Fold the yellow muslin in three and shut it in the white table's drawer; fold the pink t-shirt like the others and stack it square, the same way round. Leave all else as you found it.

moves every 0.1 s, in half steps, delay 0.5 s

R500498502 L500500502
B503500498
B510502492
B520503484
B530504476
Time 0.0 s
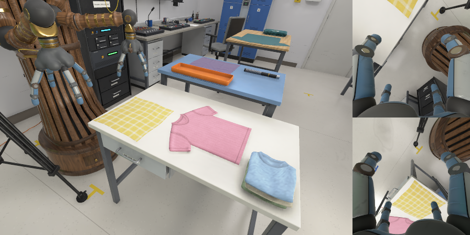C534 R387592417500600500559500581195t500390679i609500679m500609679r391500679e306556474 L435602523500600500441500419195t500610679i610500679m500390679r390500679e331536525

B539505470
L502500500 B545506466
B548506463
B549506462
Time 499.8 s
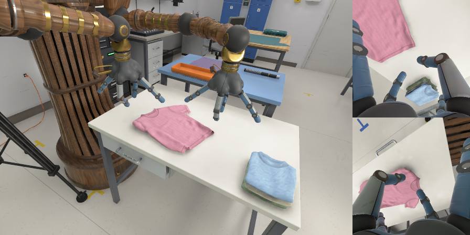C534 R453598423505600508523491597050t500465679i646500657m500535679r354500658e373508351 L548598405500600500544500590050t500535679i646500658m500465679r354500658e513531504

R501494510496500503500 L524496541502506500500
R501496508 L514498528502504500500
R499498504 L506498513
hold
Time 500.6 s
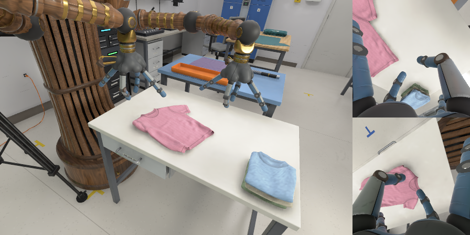C534 R454594428501600500523500597050t500465679i646500657m500535679r354500658e381501356 L564597427500600500557500582050t500535679i646500658m500465679r354500658e520531522

R496498501
hold
R498500500
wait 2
R500498502500498502500
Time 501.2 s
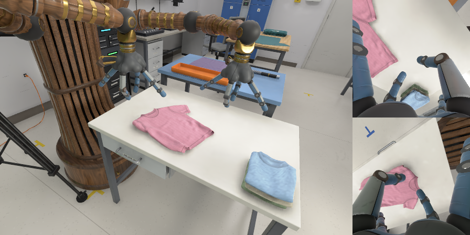C534 R454594428501600500523500597050t500465679i646500657m500535679r354500658e381501356 L564597427500600500556500583050t500535679i646500658m500465679r354500658e520531523

R501498504500494500500 L496498501500502500500
R503498506500488500500 L494500497
R505498507500484500500 L491500495500502500500
R507500509498480500500 L491500495500504500500
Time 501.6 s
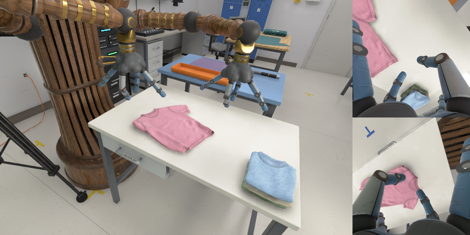C534 R453594428501600500523500597050t500465679i646500657m500535679r354500658e381501356 L564597427500600500556500583050t500535679i646500658m500465679r354500658e520531523

R508500511498476500500 L489502493
R510500513500474500500 L487504492498504500500
R512500513500470500500 L487504492498506500500
R512502513500470500500 L487504492500506500500e496500482
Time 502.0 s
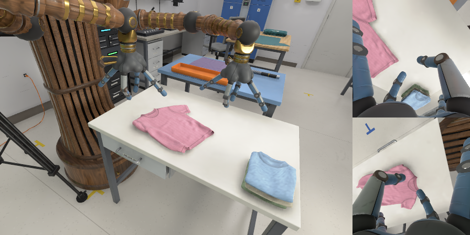C534 R454594429500600500517500599050t500465679i646500657m500535679r354500658e382502356 L563597427500600500557500582050t500535679i646500658m500465679r354500658e520531522

R512502513500470498500 L485504490500504500500
R512502513500468498500 L485504490500504498500
R512504513500468500500 L485504490500504500500
R512504515500470500500 L486504490500504500500
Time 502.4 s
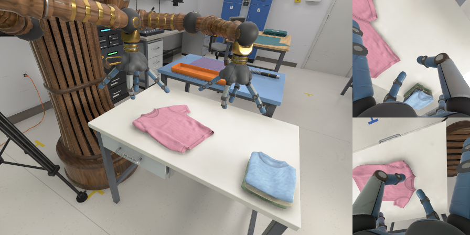C534 R457594431500600500497500600050t500465679i646500657m500535679r354500658e386503357 L561598425500600500560500580050t500535679i646500658m500465679r354500658e520531522

R512504513500470500500 L487506492500506500500
R512504513500470498500 L485506492500506500500
R512504515500470498500 L485506492500504500500
R512504515500470500500 L485506490500504500500
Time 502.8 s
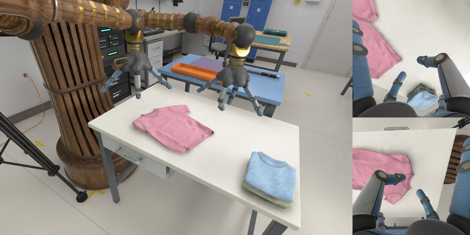C534 R460595433500600500473500596050t500465679i646500657m500535679r354500658e390505358 L558599423500600500563500578050t500535679i646500658m500465679r354500658e520531520

R514506512500468500500e521524505 L486506490500506500500
R514506512500468500500 L486506490500506500500
R514506512500470498500 L485506492500504500500
R514506512500470498500 L485506492498504500500
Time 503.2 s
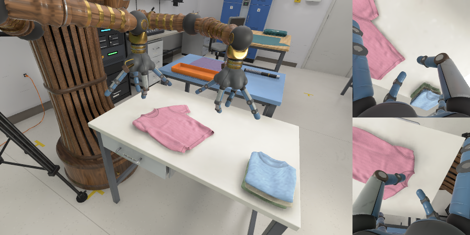C534 R463596436500600500450500587050t500465679i646500657m500535679r354500658e394508359 L556601420500600500566500575050t500535679i646500658m500465679r354500658e519532519

R512506515500470500500 L485506492498506500500
R512506515500470500500 L485506492500506500500
R514506512500470500500 L487508492500504500500
R514506512500468498500 L487508492500504500500e496504484
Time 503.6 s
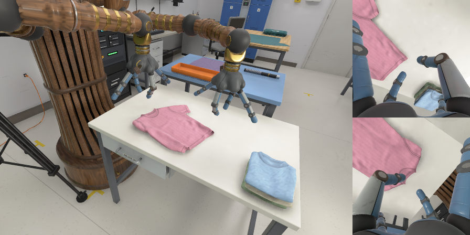C534 R466598439500600500431500572050t500465679i646500657m500535679r354500658e399512361 L553603418500600500569500573050t500535679i646500658m500465679r354500658e519534517

R514508512500468498500 L485508492500506500500e496504484
R514510512500470500500 L485508492500506498500e496506484
R514510512500470500500 L485510492500506500500e494510485
R516510512500470498500 L485508492500504500500e494506487
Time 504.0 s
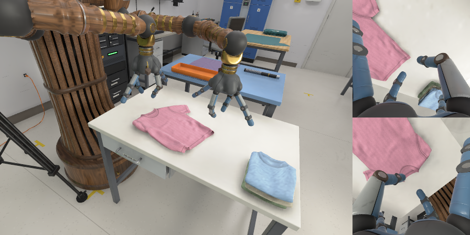C534 R469600442500600500415500553050t500465679i646500657m500535679r354500658e403514363 L550605416500600500572500570050t500535679i646500658m500465679r354500658e518535516

R514512512500470498500 L485510492500504500500e494508485
R514514514500470500500 L485510492500506500500
R516514514500470500500 L485510492500506500500
R516514512500470498500 L487510492500504500500
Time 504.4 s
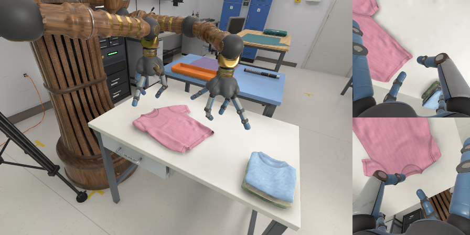C534 R473602444500600500405500531050t500465679i646500657m500535679r354500658e407517365 L547607414500600500574500567050t500535679i646500658m500465679r354500658e518535514

R516516512500468498500 L487510492500504500500
R516518512500468500500 L485510492500506500500
R516518512500470500500 L485512492500506500500
R516518512500470498500 L485512492500506498500
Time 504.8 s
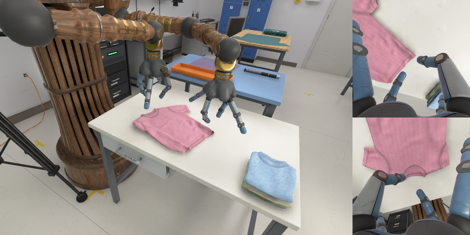C534 R476605447499600500400499507050t500465679i646500657m500535679r354500658e411520367 L544610411500600500577500564050t500535679i646500658m500465679r354500658e517536513

R518518512500470498500 L485512492
R516518512500470500500 L485512494498504500500
R516520512500470500500 L487512494498506500500
R515520510500472498500 L489510493500504500500
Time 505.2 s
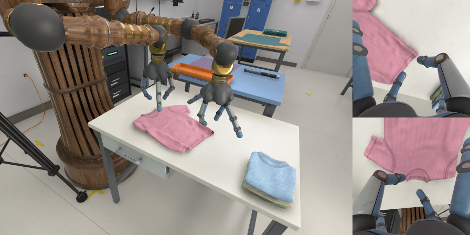C534 R480609450499600500402499482050t500465679i646500657m500535679r354500658e415523370 L542612409500600500580500561050t500535679i646500658m500465679r354500658e517538511

R514518510500476498500 L487508494500504500500
R511514509500480498500 L489508495
R509510507500484500500 L492506497500502500500
R505506503500488500500 L494502499500502500500
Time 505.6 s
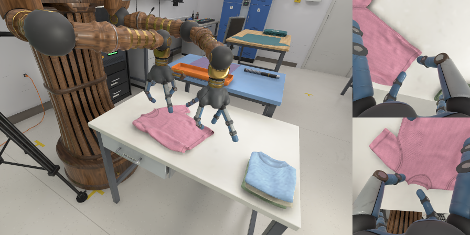C534 R484614452499600500409499459050t500465679i646500657m500535679r354500658e419526373 L539616408500600500582500557050t500535679i646500658m500465679r354500658e516540510

R502504502500492498500 L496500501
R500500502 L498500500
hold
hold
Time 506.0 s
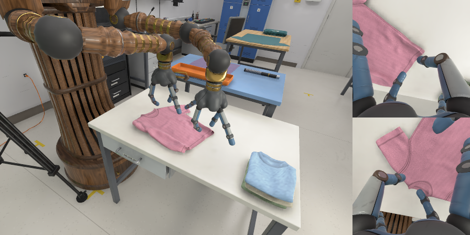C534 R488618454500600500418500443050t500465679i646500657m500535679r354500658e422529376 L537618406500600500583500555050t500535679i646500658m500465679r354500658e516542509

hold
hold
hold
L496498499
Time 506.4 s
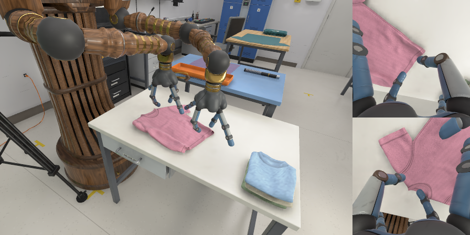C534 R489618455500600500420500439050t500465679i646500657m500535679r354500658e423530376 L536619406500600500584500555050t500535679i646500658m500465679r354500658e515542509

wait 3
R498502500 L496500503
R498506500 L495504505
R498510500 L493508505
R498512502 L493510507
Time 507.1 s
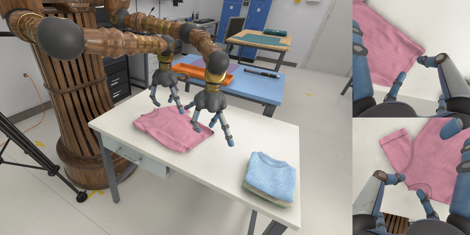C534 R489618455500600500420500440050t500465679i646500657m500535679r354500658e423530376 L536619405500600500584500555050t500535679i646500658m500465679r354500658e515542508

R498514502 L491514507
R498514500 L491516507e499506496
R498516500 L493514505
R498516500 L496512503500502500500
R498514500 L496516503
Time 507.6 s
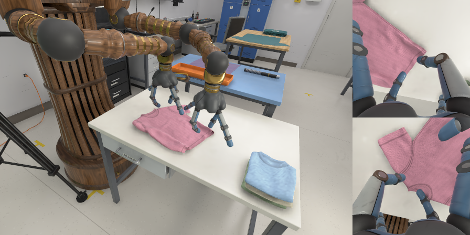C534 R489620455500600500420500440050t500465679i646500657m500535679r354500658e423530376 L536620406500600500584500555050t500535679i646500658m500465679r354500658e515543509

R498514500 L496516503
R498514500 L498514502
R498514500 L498512500
R498510500 L498510500
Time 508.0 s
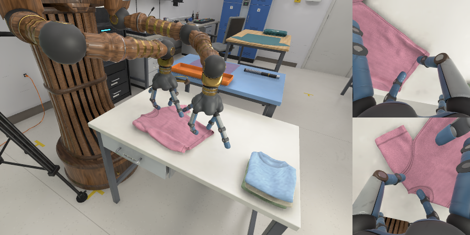C534 R489624455500600500420500440050t500465679i646500657m500535679r354500658e423533377 L534623407500600500584500555050t500535679i646500658m500465679r354500658e516544510

R498506500 L498508500
hold
hold
Rm500499500
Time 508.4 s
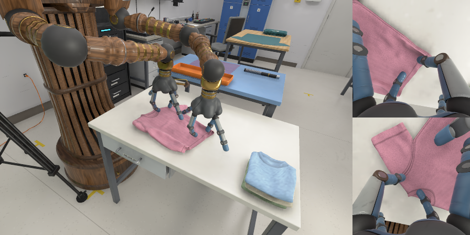C534 R489627455500600500420500440050t500465679i646500657m500535679r354500658e423534377 L534627408500600500584500554050t500535679i646500658m500465679r354500658e516546510

hold
Rt500502500m500498500 Lt500497500m500503500
Rt500504500m500496500 Lt500494500m500505500
Rt500504500 Lm500505500
